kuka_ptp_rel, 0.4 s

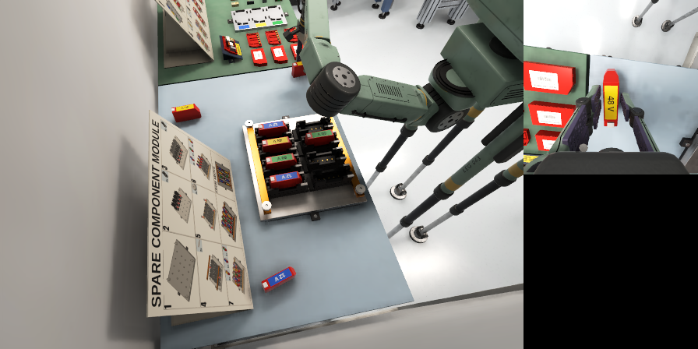R joints -7 110 80 109 68 92 -111, 508 -352 906, 0 0 -100, -12 99 0, 32. Torso joints 577. Base. Camera 805 451 1596, -8 -48 -87, -98 19 -2

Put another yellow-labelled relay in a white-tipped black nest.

PTP_REL {A1 0.02, A2 0.00, A3 0.07, A4 -0.02, A5 0.02, A6 -0.01, A7 0.04}
GRIP(13.4)
